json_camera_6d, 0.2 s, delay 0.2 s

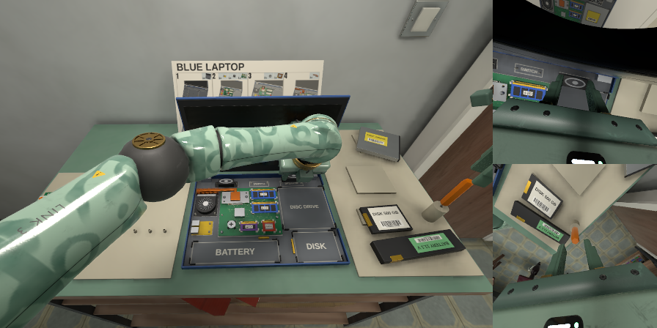R 468 18 430, 1 68 73, 54 -62 57, 34. L 133 33 601, -1 39 92, 100 -1 2, 43. Base. Head -1 47. Camera 509, 0 -68 -73
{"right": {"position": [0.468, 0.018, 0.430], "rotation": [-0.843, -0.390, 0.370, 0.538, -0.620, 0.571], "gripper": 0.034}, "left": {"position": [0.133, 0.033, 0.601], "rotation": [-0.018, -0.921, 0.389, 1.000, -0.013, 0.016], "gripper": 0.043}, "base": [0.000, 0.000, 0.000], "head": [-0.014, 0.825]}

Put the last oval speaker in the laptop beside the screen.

{"right": {"position": [0.468, 0.018, 0.430], "rotation": [-0.843, -0.391, 0.371, 0.538, -0.620, 0.571], "gripper": 0.034}, "left": {"position": [0.133, 0.036, 0.606], "rotation": [-0.025, -0.923, 0.385, 1.000, -0.018, 0.020], "gripper": 0.033}, "base": [0.000, 0.000, 0.000], "head": [-0.016, 0.826]}
